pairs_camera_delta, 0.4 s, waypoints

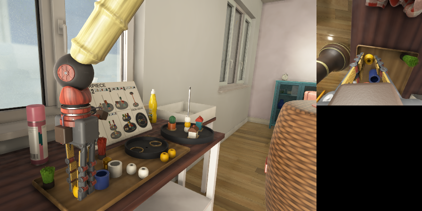R -196 199 479, -4 98 19, -90 -12 43, 31. Base. Camera 361, 4 -98 -19

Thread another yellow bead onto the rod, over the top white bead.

position x=+35 y=-79 z=+46 rotation rx=-0.3 ry=+7.5 rz=+1.8 grip=-2 | base forward=+0 left=+0 turn_left=+0.0
